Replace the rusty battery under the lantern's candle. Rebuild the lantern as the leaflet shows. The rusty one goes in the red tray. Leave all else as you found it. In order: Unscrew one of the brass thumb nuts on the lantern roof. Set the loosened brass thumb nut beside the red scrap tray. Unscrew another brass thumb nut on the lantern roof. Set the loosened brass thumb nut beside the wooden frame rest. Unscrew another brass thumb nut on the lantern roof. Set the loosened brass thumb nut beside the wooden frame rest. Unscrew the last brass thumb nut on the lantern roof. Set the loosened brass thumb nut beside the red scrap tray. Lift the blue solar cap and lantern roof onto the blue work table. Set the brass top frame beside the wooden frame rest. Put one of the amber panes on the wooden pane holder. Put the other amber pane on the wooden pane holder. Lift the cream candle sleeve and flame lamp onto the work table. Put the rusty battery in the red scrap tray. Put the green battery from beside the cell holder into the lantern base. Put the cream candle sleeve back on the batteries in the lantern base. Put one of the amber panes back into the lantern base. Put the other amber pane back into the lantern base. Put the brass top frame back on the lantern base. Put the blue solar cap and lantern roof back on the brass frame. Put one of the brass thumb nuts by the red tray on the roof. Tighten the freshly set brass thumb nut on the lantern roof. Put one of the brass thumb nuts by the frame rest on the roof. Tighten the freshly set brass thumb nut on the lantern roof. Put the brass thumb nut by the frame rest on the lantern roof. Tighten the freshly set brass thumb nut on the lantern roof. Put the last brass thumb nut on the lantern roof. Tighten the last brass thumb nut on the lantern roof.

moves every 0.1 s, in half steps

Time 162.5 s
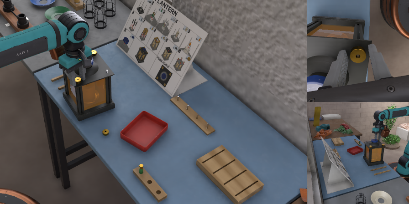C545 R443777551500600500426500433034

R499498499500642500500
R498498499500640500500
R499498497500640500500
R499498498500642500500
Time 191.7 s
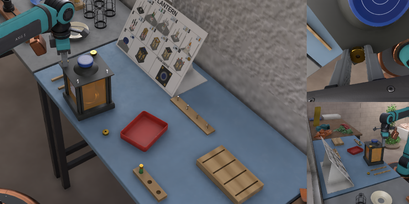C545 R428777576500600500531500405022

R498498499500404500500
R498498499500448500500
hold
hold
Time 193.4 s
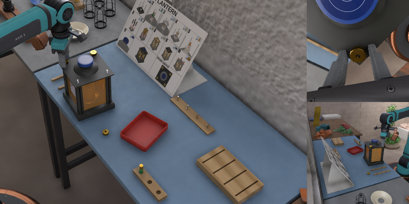C545 R428777576500600500476500403034

R500498498502640500500
R499498498500640500500
R499498498501640502500
R499498499501640501500
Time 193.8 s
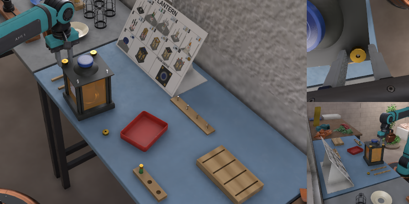C545 R428777576500600500418500442034

R498498499502638501500
R499498497500638500500
R498498498500640500500
R498498498500640500500
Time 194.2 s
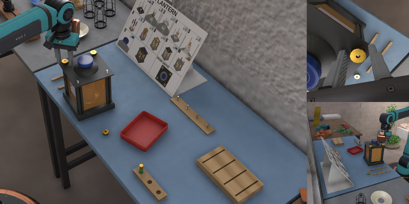C545 R428777576500600500404500528034

R498498498500640500500
R497498499500640500500
R499498498500640500500
R499498499500640500500
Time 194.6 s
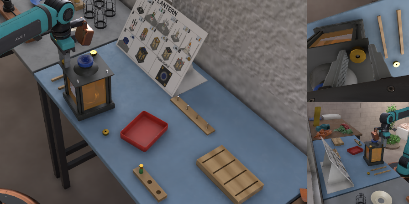C545 R428777576500600501454499589034

R498498499500638500500
R498498499500638500500
R498498498500640500500
R500496498500640500500
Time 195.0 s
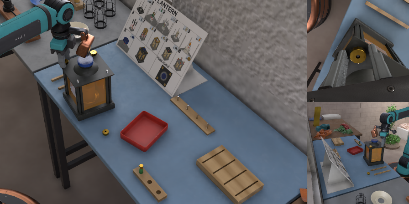C545 R428777576500600501532499595034

R500496498498640500500
R500498500498640501500
R499498498498640501500
R499498499500640500500
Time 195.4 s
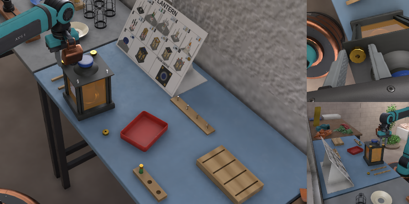C545 R428777576500600500591500542034

R498498499500626500500
R498498499500586500500
hold
hold
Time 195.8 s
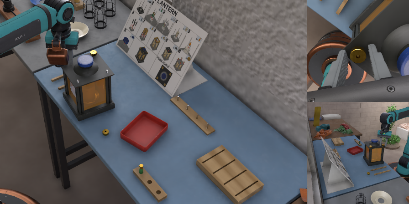C545 R428777576500600500600500496034

hold
hold
R500498498500500500466
hold
hold
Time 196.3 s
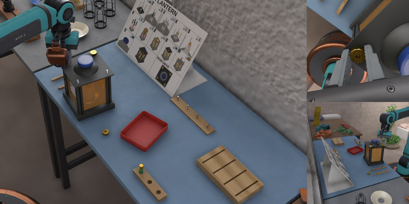C545 R428777576500600500600500495022

R498498498
R498498498500498500500
R498498498500468500500
R498498498500424500500
R498498498500386500500
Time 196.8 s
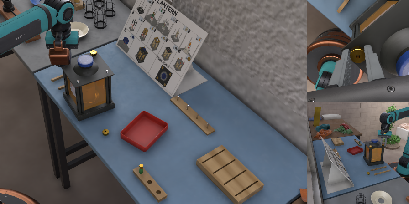C545 R428777576500600500599500511022

R498498498500368500500
R499498498500362500500
R499498497500360500500
R498498499500360500500
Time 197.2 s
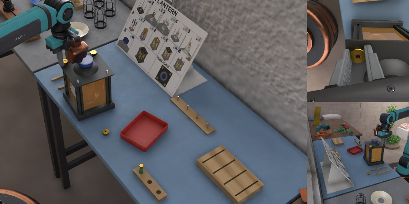C545 R428777576500600500563500577022

R499498498500360500500
R499498498500360500500
R499498498500360500500
R500498498500360500500
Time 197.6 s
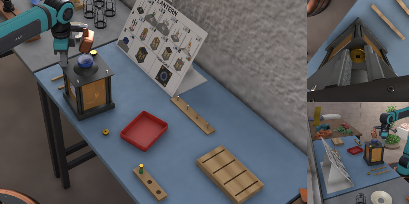C545 R428777576500600500488500599022

R498498498500360500500
R498498499500360500500
R498498499500362500500
R499498499500362500500
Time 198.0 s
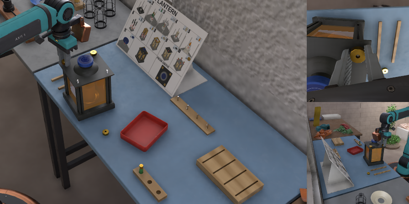C545 R428777575500600500420500560022

R499498498502360499500
R499498498502360499500
R498498499500360500500
R498498500500360500500
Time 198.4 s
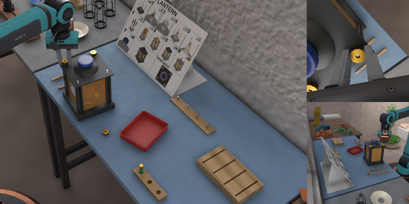C545 R428777575500600500401500484022

R498498500500360500500
R498498499500360500500
R498498499500360500500
R499498499500360500500
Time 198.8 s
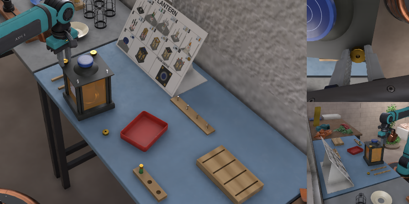C545 R429777576500600500443500418022

R497498499500360500500
R497498499500360500500
R498498498500360500500
R498498498500362500500
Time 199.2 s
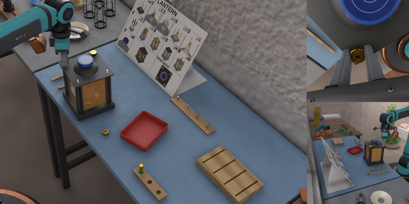C545 R429777576500600500520500402022

R498498498500382500500
R498498499500424500500
R498498499500464500500
hold
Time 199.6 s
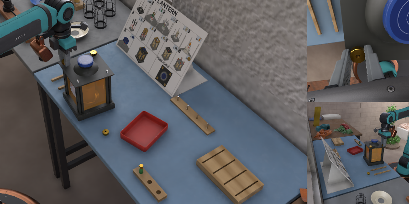C545 R428777576500600500567500425022

hold
hold
R499498499500500500512
hold
